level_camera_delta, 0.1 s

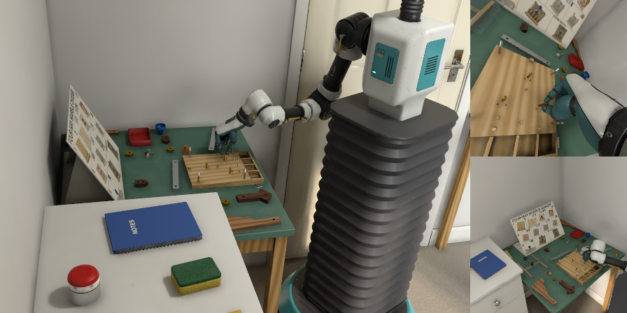R 19 923 1680, 1 100 2, -99 0 11, 0, tips 16 39 124, 16 56 125, 6 44 68, -10 41 61, -22 40 55. Base. Camera 978, 3 49 87, 100 -6 0

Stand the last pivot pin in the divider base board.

R500502500500500500500t501505498i501495498m500500501r500500500l500500500 B500500500
